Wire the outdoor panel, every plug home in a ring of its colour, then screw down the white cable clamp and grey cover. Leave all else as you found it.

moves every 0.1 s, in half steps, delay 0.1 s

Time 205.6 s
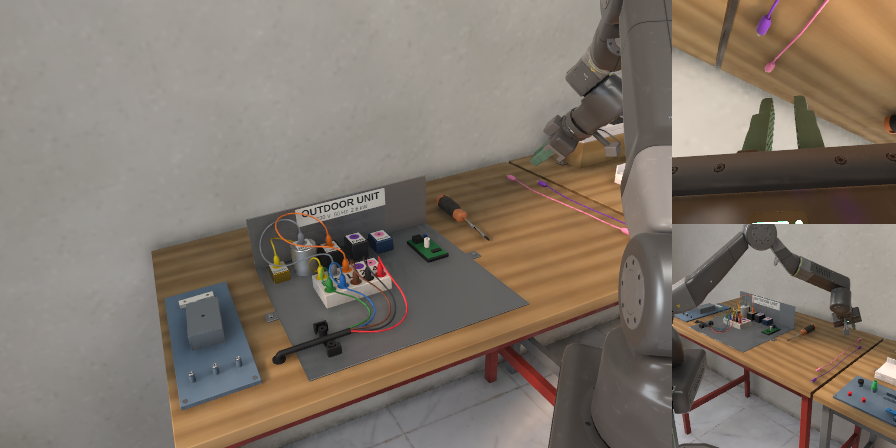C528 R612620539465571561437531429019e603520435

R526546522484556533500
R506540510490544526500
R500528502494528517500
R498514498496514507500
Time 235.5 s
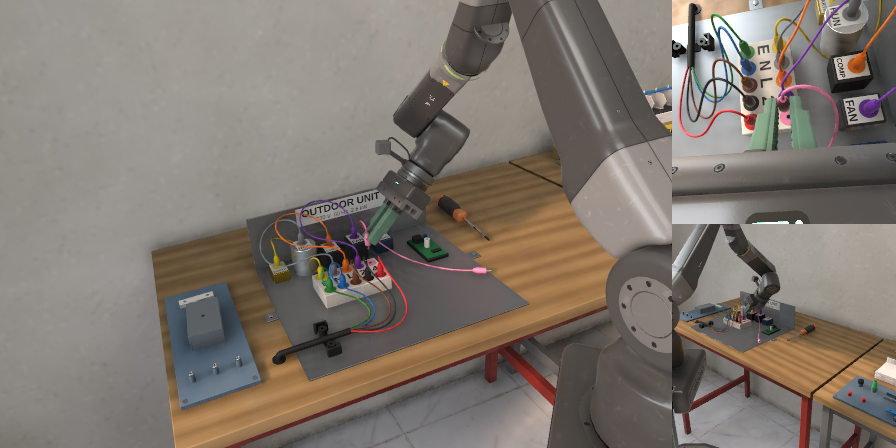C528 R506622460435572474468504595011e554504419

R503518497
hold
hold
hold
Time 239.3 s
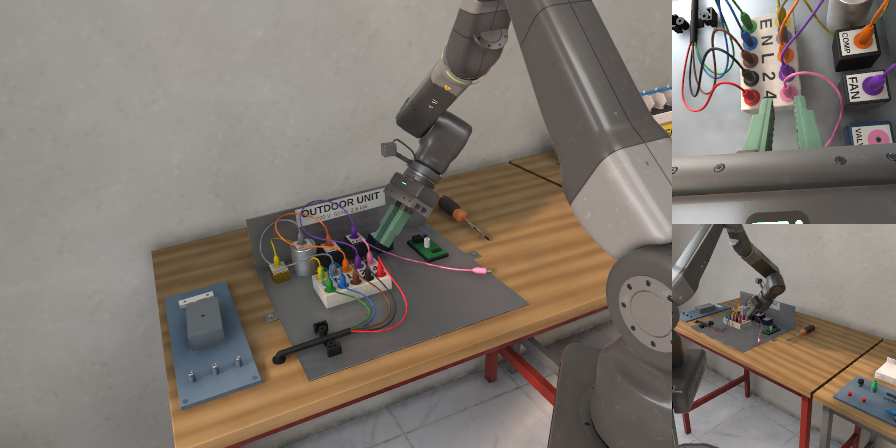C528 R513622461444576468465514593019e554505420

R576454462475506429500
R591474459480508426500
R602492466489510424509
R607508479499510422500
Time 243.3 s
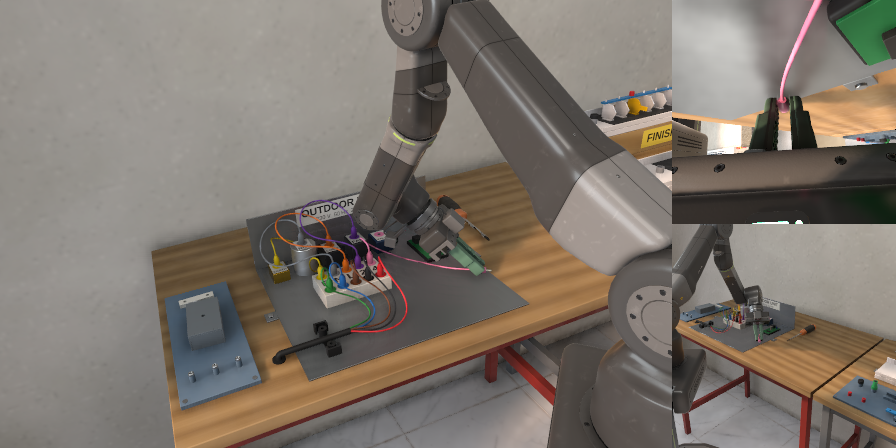C528 R557637453568571480528501596011e531517420

R468428507491504521500
R444414512488508534500
R427406516485510546500
R416402520486510552500
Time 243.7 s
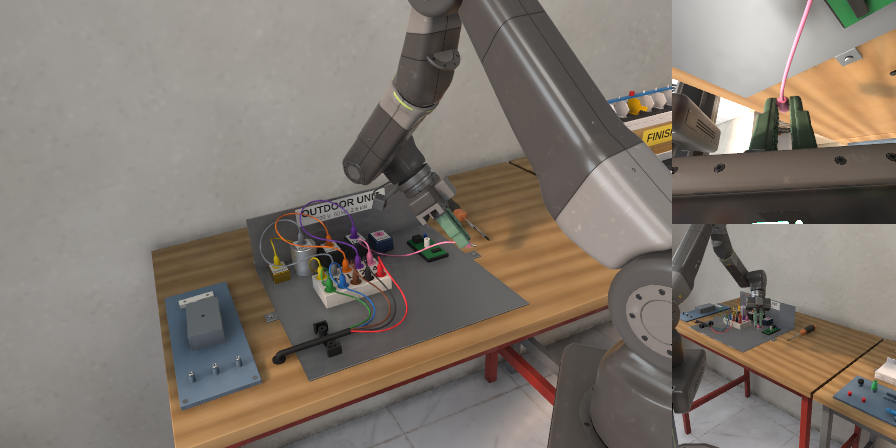C528 R548622455552581472531513594011e536508414

R413402523489508557500
R410406527495508558500
R410410533499510557500
R408418543506510555500
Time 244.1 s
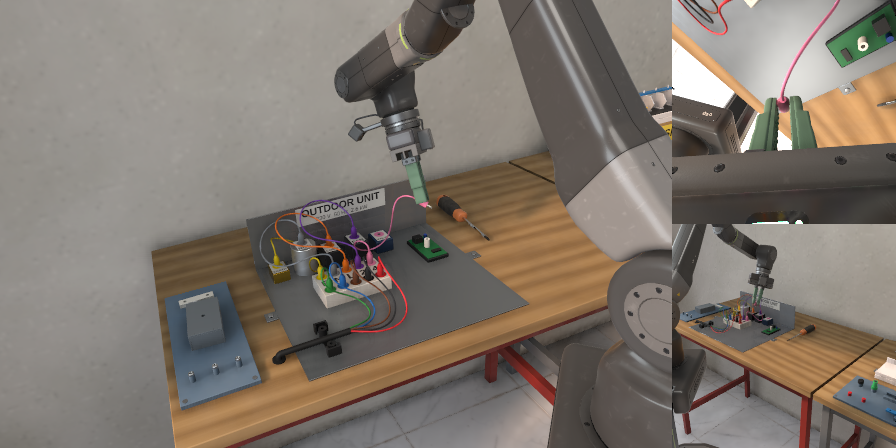C528 R529602461514593465527530591011e545498408

R409430549512508554500
R419458551517508553500
R435494551521510552500
R459540554526514547500
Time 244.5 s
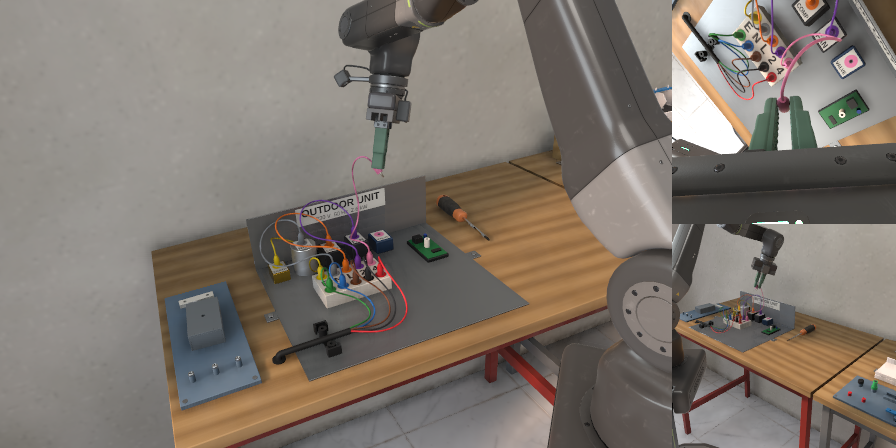C528 R511590472476593474520531593011e550495406

R484576554531514544500
R508598547534516541500
R524602540535518537500
R529596527534518530500
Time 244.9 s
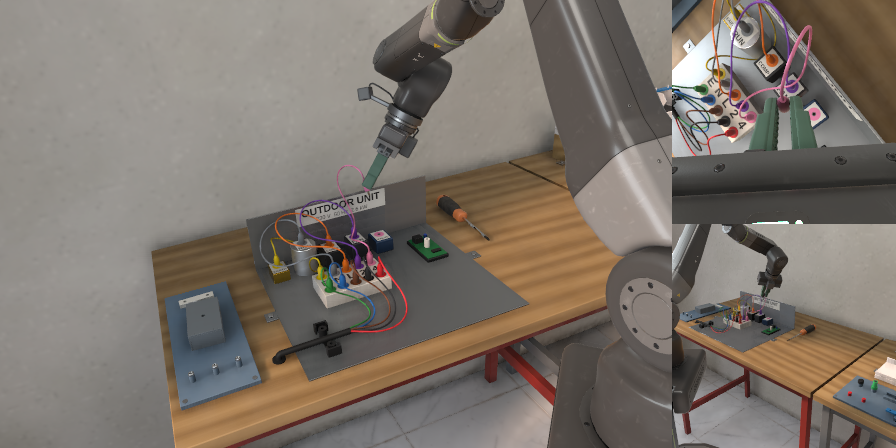C528 R508606483445584498522517596011e554497411

R526588514532518524500
R518570502525514516500
R511552496516510510500
R505532495
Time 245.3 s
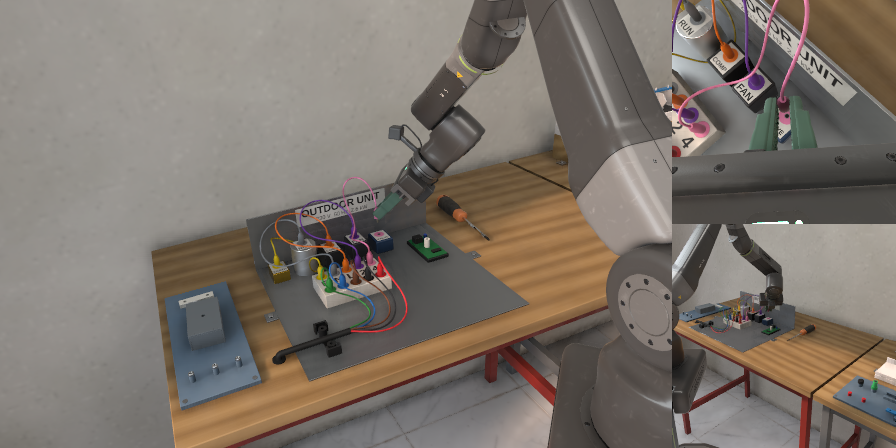C528 R512622486434572521531501595011e559502419

R501518496
R500508498
hold
hold
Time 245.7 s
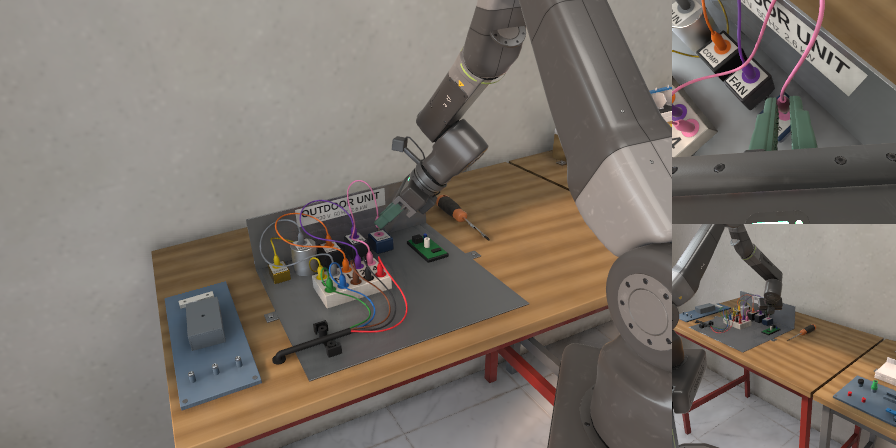C528 R513626486434571523532500595011e559505422

R501498496
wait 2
R500500498
R498504498
R498508498
R500510498
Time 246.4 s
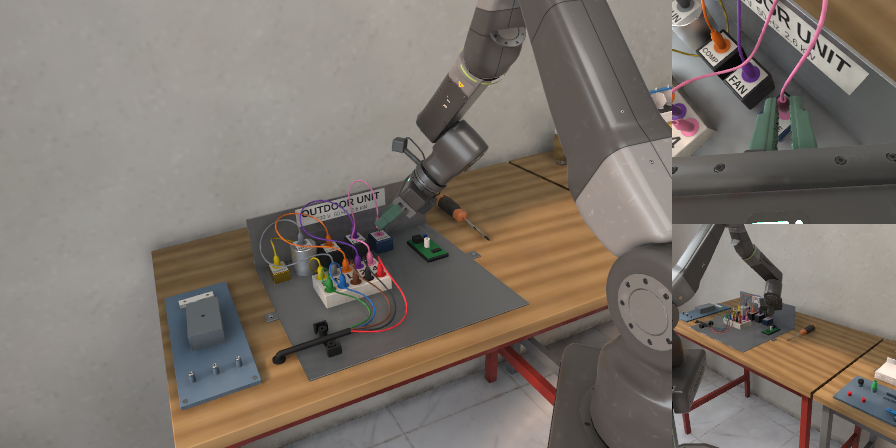C528 R513627486434571523532500595011e559505422

R500510498
R500510498
R501510496
R499512496
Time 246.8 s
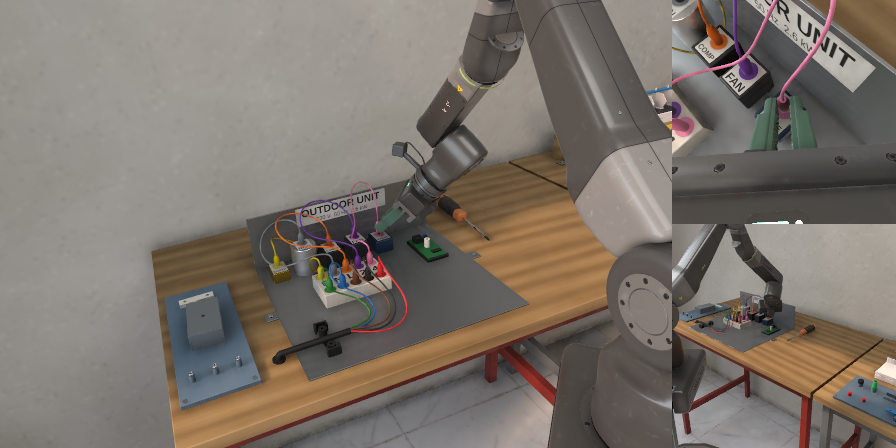C528 R512629486433571523532500595011e559506423

R498516498
R498518498
R498522498
hold
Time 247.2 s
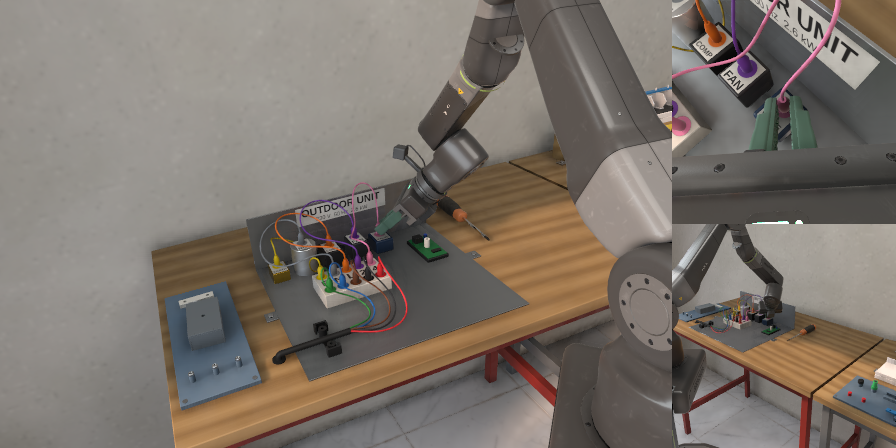C528 R512630486433570523532500595011e559508425

hold
R500508498
R500500498498500498510
R500498498498500498508
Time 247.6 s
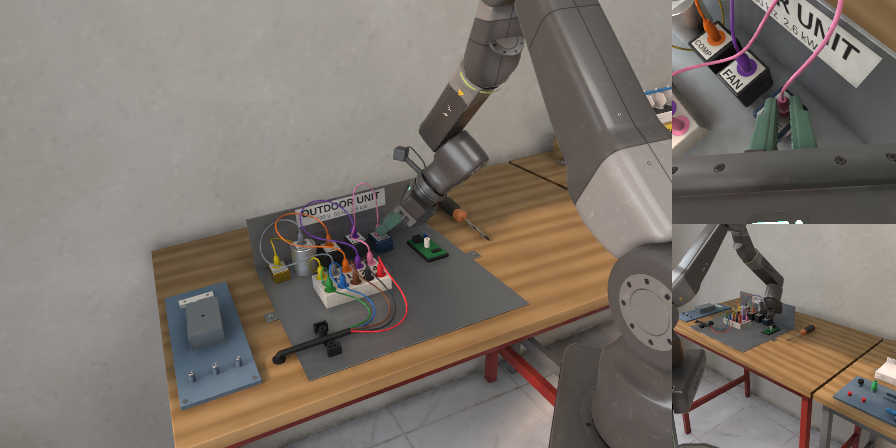C528 R512631486433570523532500595011e559508425

hold
hold
R501496496
R507492495
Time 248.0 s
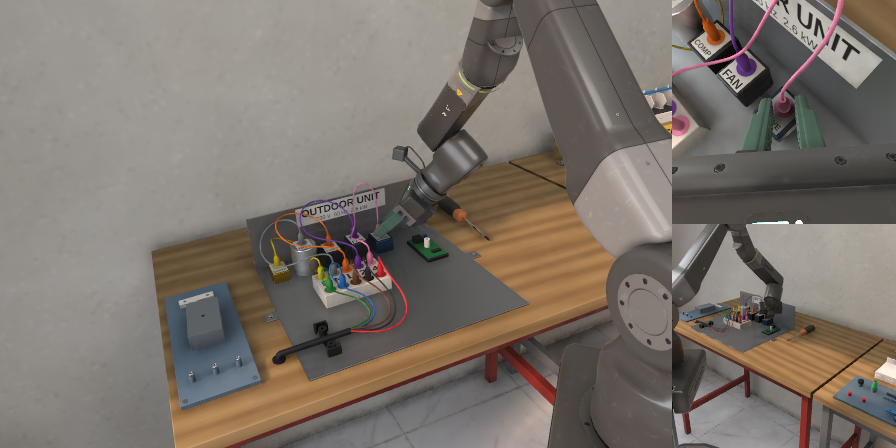C528 R512631486433571523532500595019e559508425

R514484493
R523468491500498500500
R528452486498494498500
R530436476497486497500
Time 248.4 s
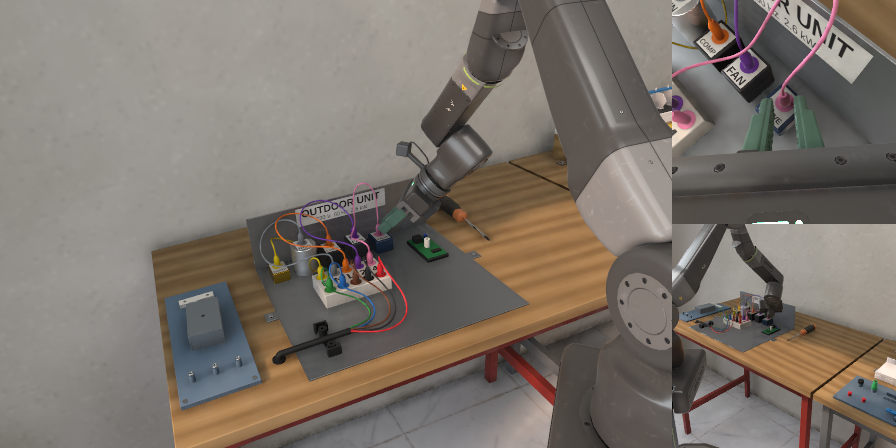C528 R515627485433571522532500595019e560505423

R527426463495480495500
R523426442495476495500
R511434423494474492500
R485450413494474490500
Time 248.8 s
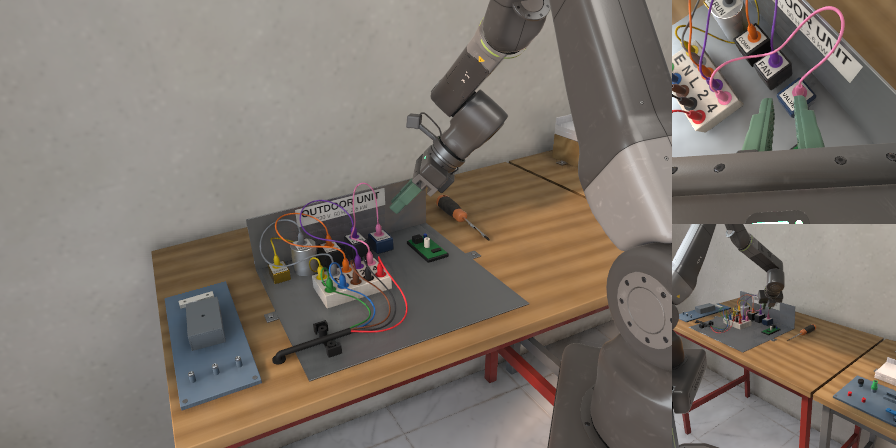C528 R521613477433574511519502598019e565495412

R454466412494474488500
R427480416494474488500
R408486420493476486500
R401490420495478485500
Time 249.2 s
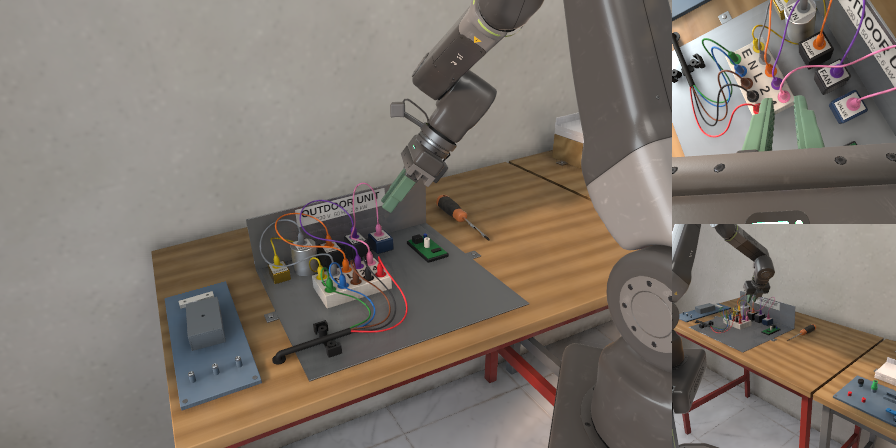C528 R513605459439579496500506600019e560488400

R399490422497478485500
R400492426498480483500
R398494436500482484500
R392502453502482482500
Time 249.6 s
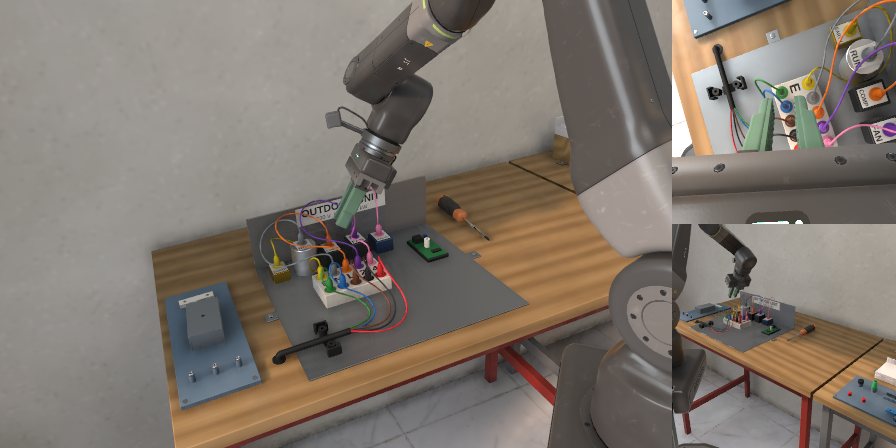C528 R494603445449585485487509599019e549487391

R385508474502482482500
R381514489502484482500
R379518499504486480500
R380522505508488481500
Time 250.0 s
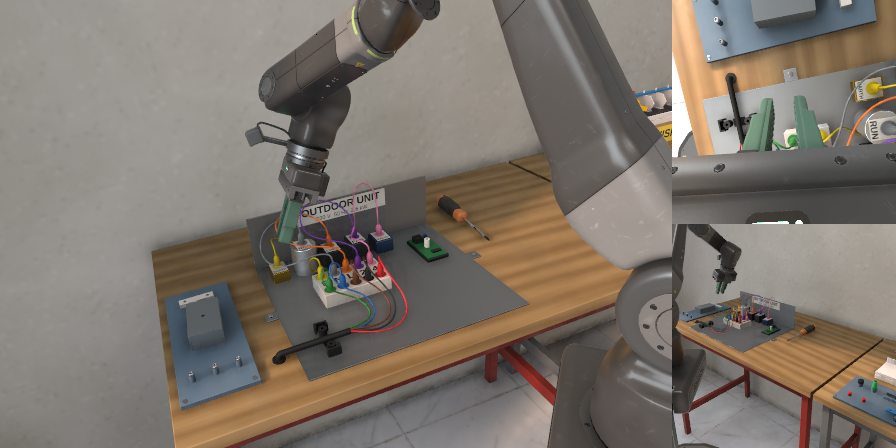C528 R466605437465592480474511596019e532494390

R382528512510490482500
R388538522510490482500
R394546531512490482513
R408554534514492485500
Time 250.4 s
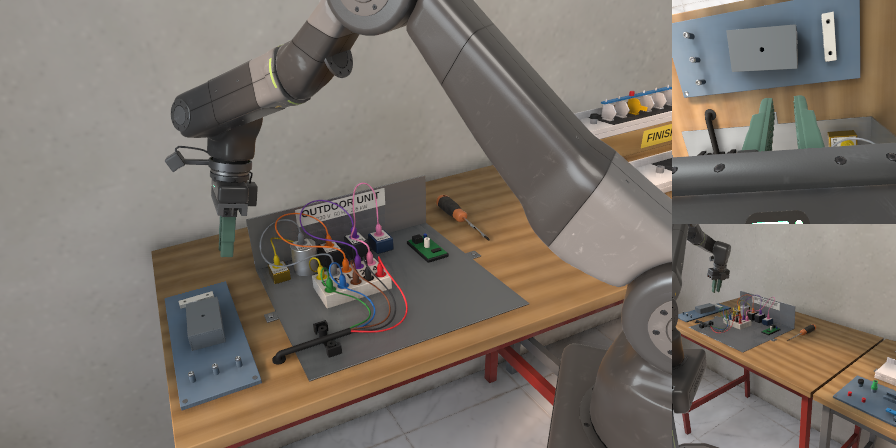C528 R441611440481597483468510594019e512510393

R425558530516494485500
R450560521516496485500
R473556512515496487500
R490544506512498492500
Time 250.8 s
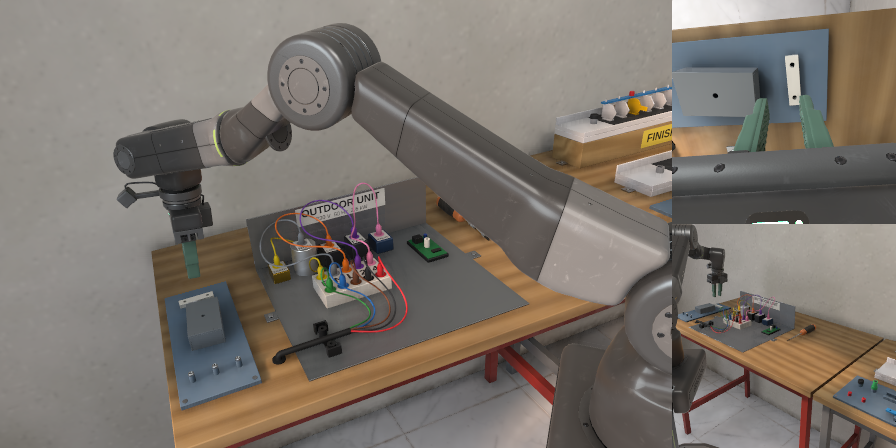C528 R424624446495600493464505593032e495533395

R498528502509498496500
R502514500
R502504498
hold
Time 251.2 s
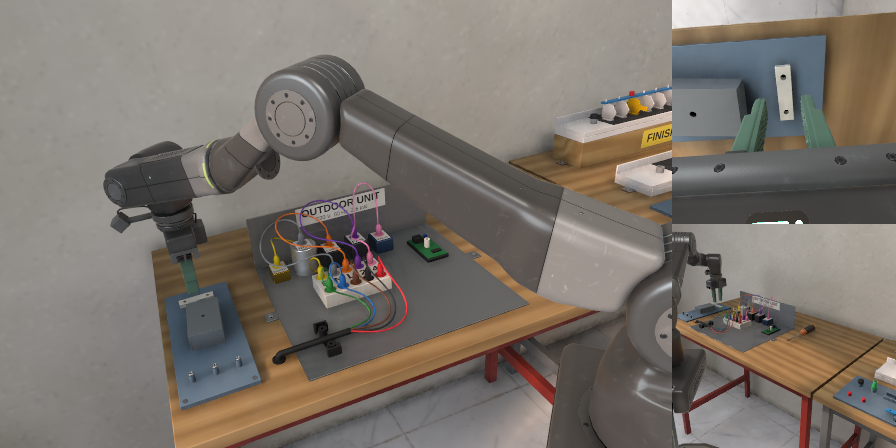C528 R423631447500600500462500593032e492539394

hold
R502512500
R502528500502502498500
R502532500
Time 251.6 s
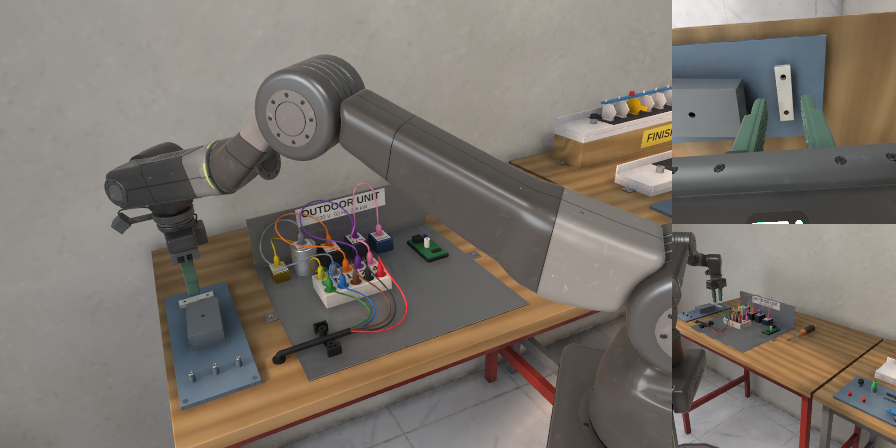C528 R423632447499600500462500593032e492539394

R502526498
R502518498
R502510500
hold
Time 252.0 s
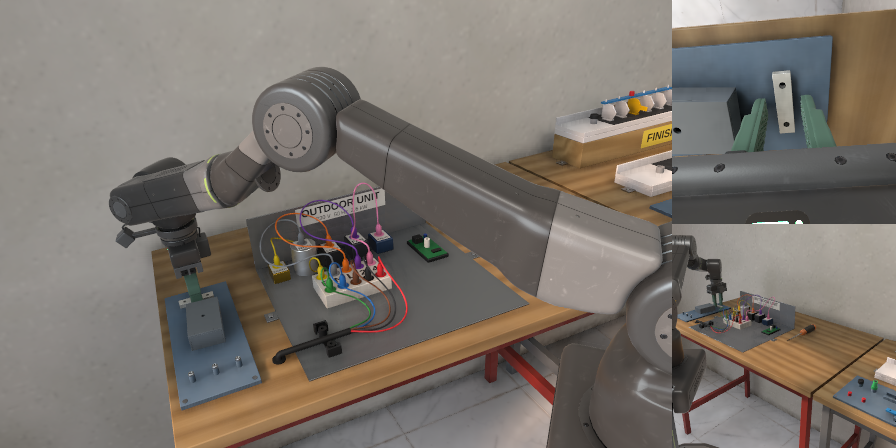C528 R423638447500600501463500593032e490542394

hold
R500498498500500500468
hold
hold
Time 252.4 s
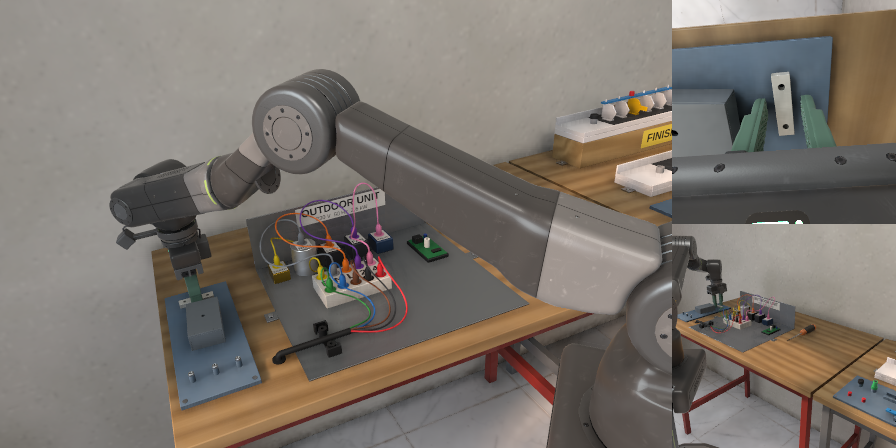C528 R423639447500600500463500593032e490543394

hold
hold
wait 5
R504498501
hold
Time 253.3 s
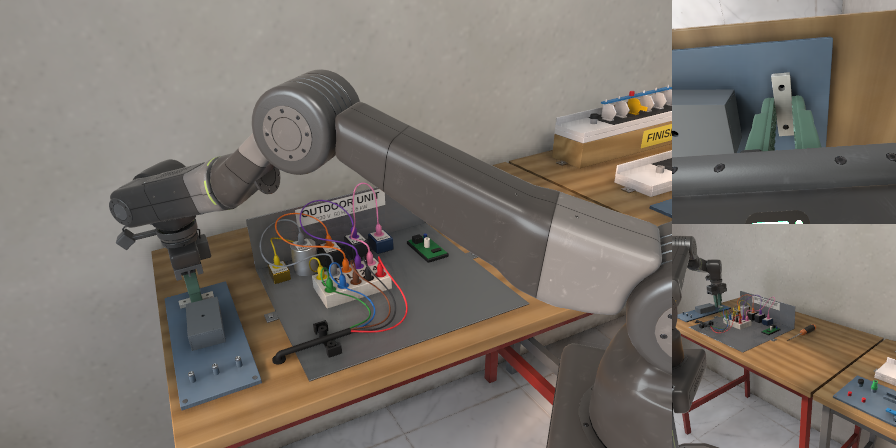C528 R423639447500600500463500593015e490543394

hold
hold
R500488498
R502476498
R505458497500502500500
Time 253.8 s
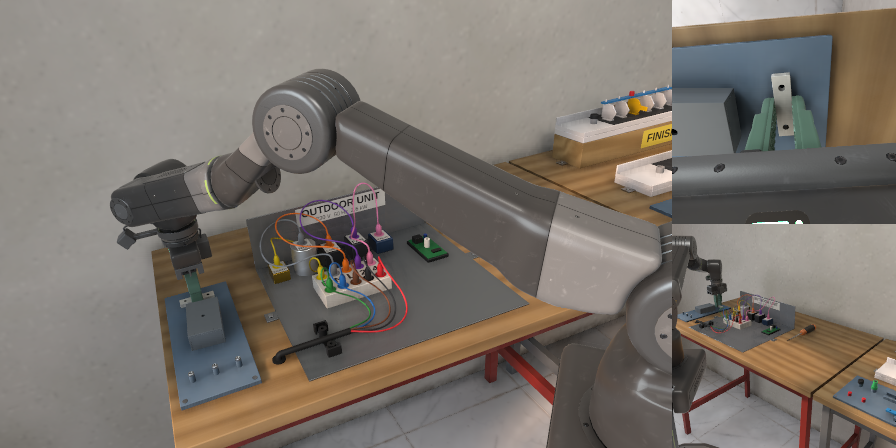C528 R423638447500600500463500593015e490543394

R510446492500506500500
R525448479500518500500
R545456465500532500500
R565470449498548500500
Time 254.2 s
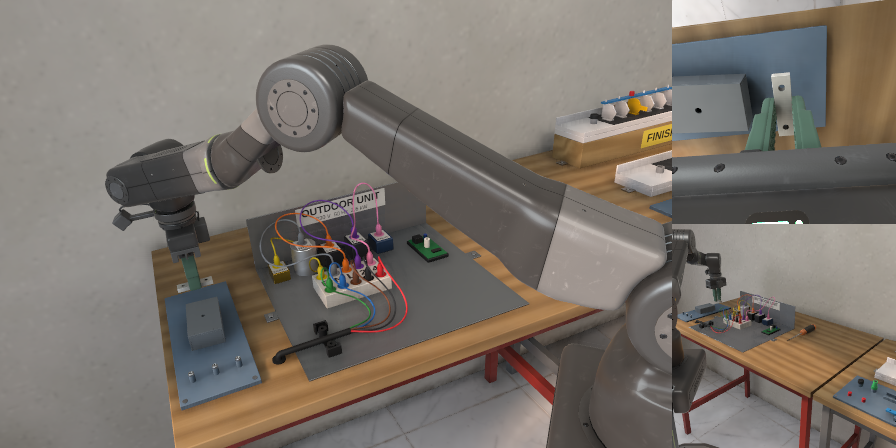C528 R425628445500600501469499595015e493534392

R580480438498560500500
R585484433500564500500
R587484434500566500500
R588488436500566500500
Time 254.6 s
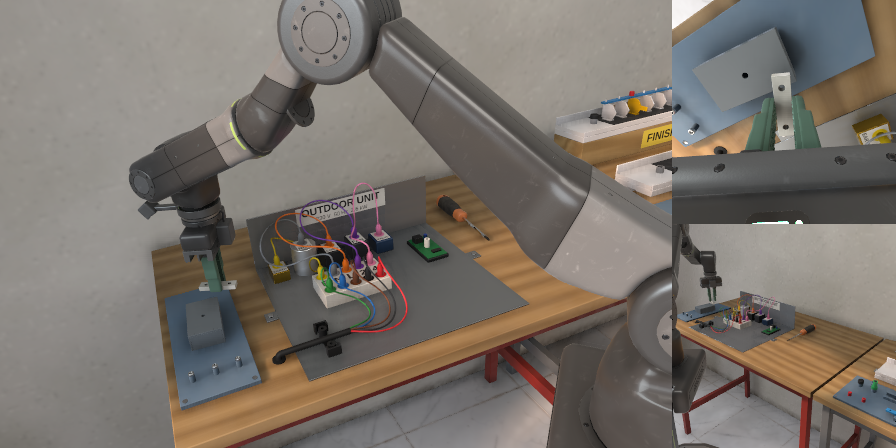C528 R441623433500600500510500600015e503515385

R589494440498566500500
R592500449498566500500
R593508460498566498500
R593514468500566498500
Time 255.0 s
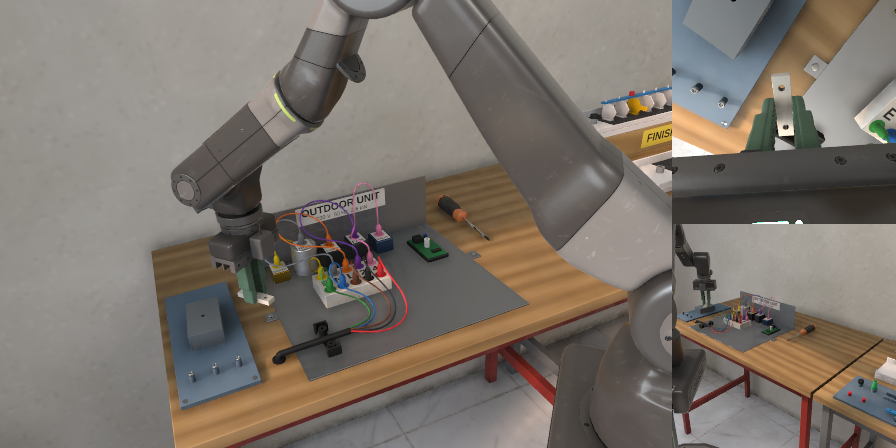C528 R460622421499600500556500583015e514501378

R593516472500564500500
R583520476500556500500
R568524481498546500500
R544528487498530500500
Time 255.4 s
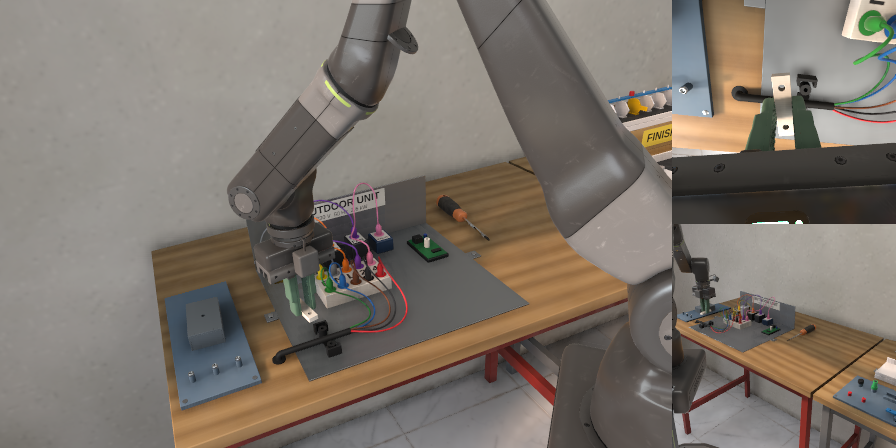C528 R479626415500600500587500550015e522495376

R524528493500516500500
R509524496
R504516499500502500500
hold
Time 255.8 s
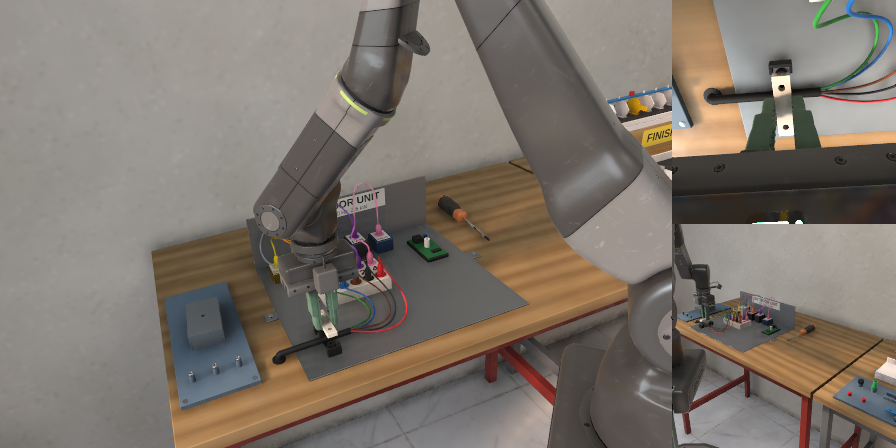C528 R485631413500600500593500536015e521496377

hold
R500498498
hold
hold
hold
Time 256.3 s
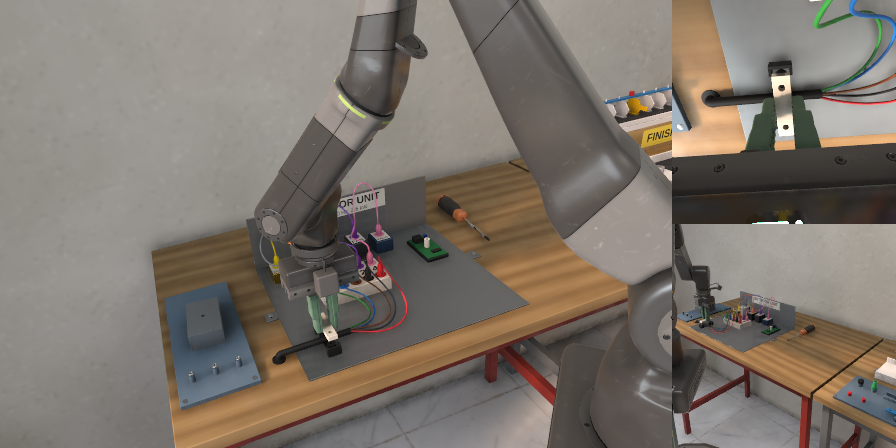C528 R485633413500600500593500535015e520496378

R500506500
R500512500502500500500
R500512500
R500508498
R500506498
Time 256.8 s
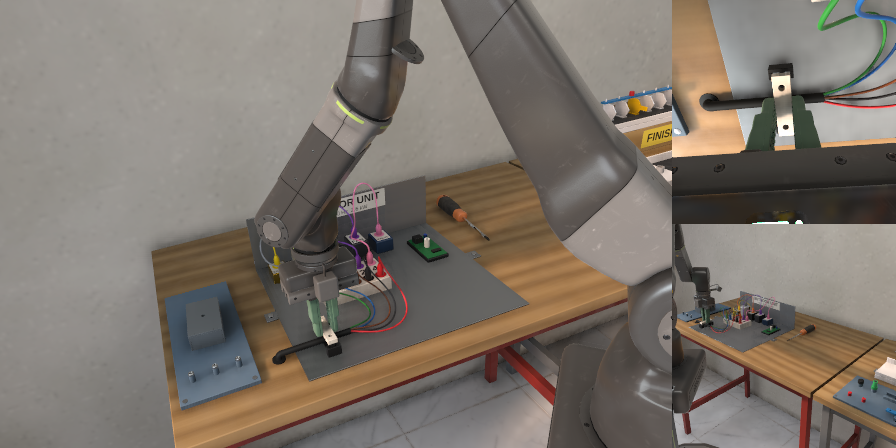C528 R485635413500600500594500535015e519497378

R498504498
R502502500
R504502501
R502502498
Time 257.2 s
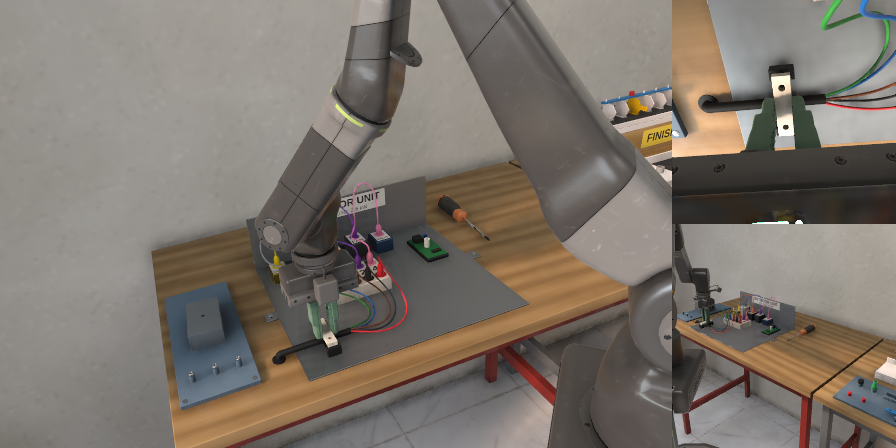C528 R485636413500600501593500536015e518498378

R501502496
hold
R504502499
R503502497
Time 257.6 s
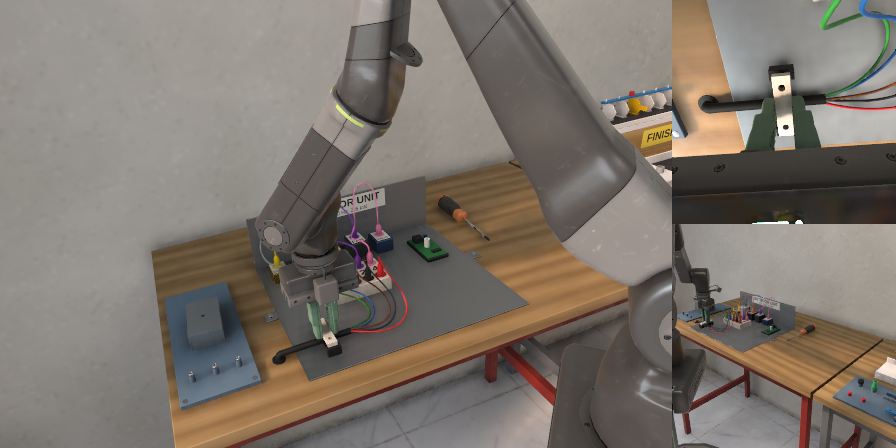C528 R485636413500600501594500535015e518498378

R501502496
R503502497
R504500499
R504498501
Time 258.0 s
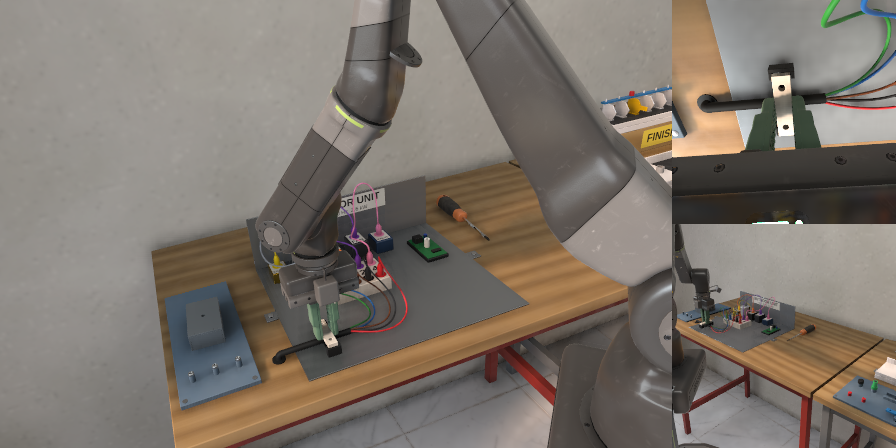C528 R485636412500600501594500535015e518498378

R500500500
R500502500
R500504500
hold
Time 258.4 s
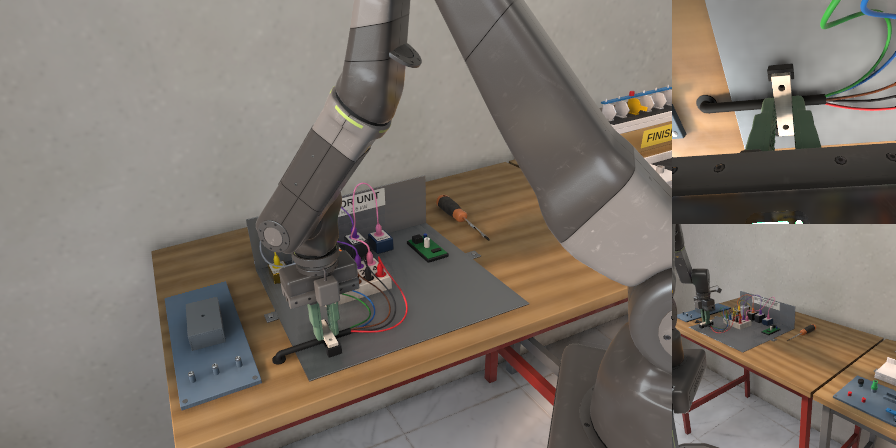C528 R485636413500600500593500536015e518498378

hold
R500500500
R502500500500500500510
R502500498500500500509
hold
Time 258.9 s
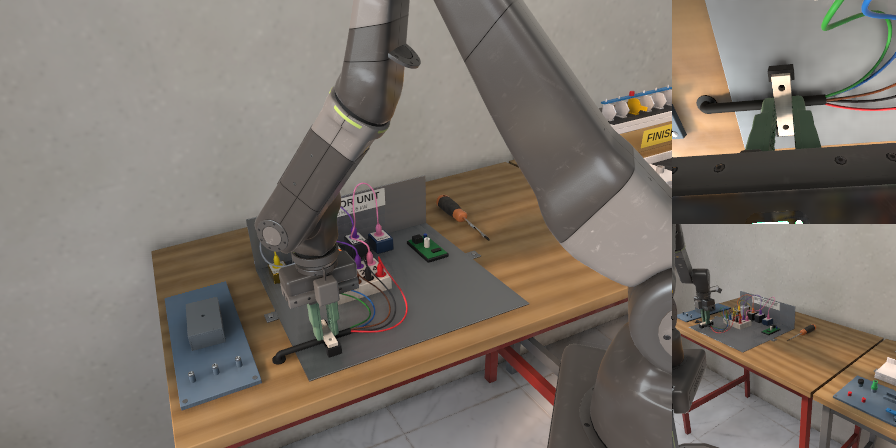C528 R485636413501600500593500536015e518498379

hold
R502496498
R500488500
R496480499
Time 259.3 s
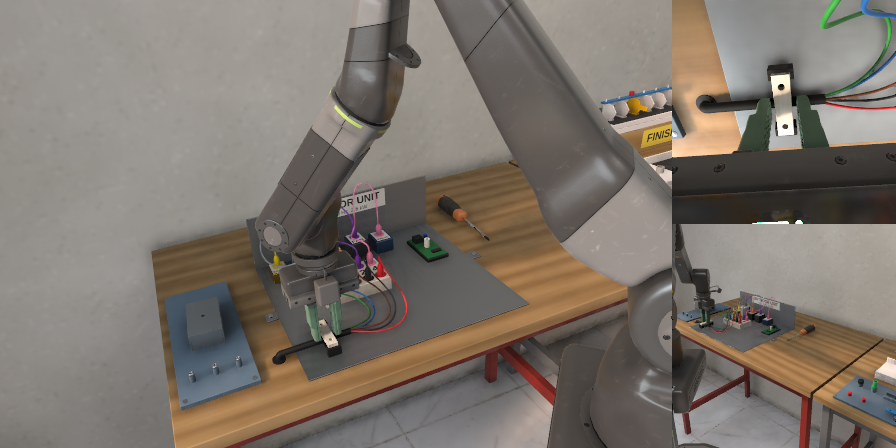C528 R485636413500600500593500536024e518498378

R479470491
R458464484
R430468474
R409476469
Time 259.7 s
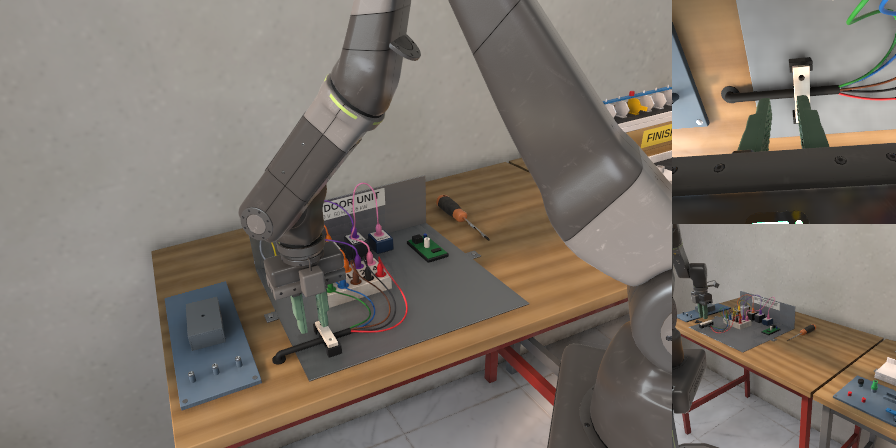C528 R479630410500600500593500535024e520496376

R395482464
R397486464500500502496
R416500471
R443514479
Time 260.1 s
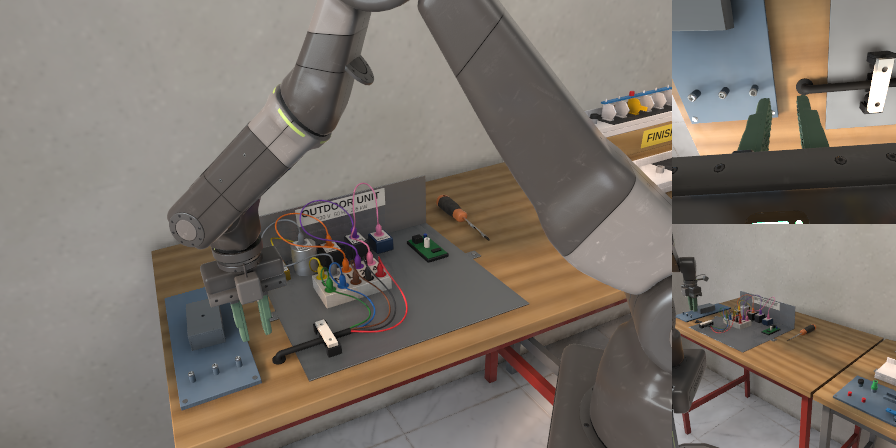C528 R457627403500600500593500536024e512500370

R470520489
R489518495
R500510500
hold
